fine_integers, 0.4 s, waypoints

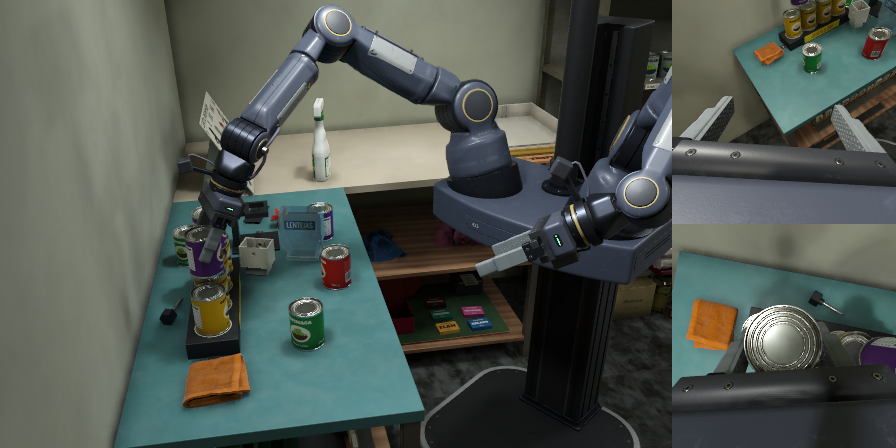R 663 -363 194, 45 -16 -88, -33 -94 0, 67. L 457 151 283, 44 -74 -51, -90 -37 -24, 110. Base. Camera 1189 619 766, -60 -67 -44, -73 68 -4
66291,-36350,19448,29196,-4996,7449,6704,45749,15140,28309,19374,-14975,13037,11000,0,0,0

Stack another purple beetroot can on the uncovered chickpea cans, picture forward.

66265,-36277,17464,29197,-4995,7449,5700,45733,15085,28320,19368,-14976,13051,11000,-1,22,3
